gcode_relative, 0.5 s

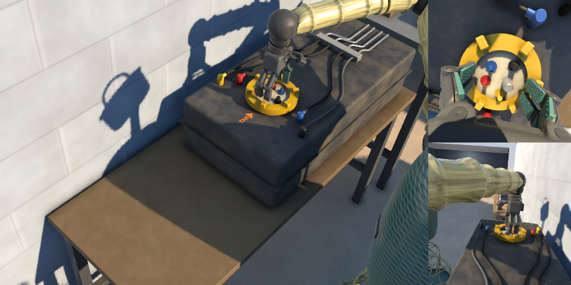R 589 -392 261, 0 0 -100, 28 96 0, 95. Base. Camera 372 867 1349, 20 -65 -73, -94 -35 5

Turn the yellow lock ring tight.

G91 G1 X-1.2 Y0.5 Z-7.9 A-0.2 B-0.1 C0.0 S107.7
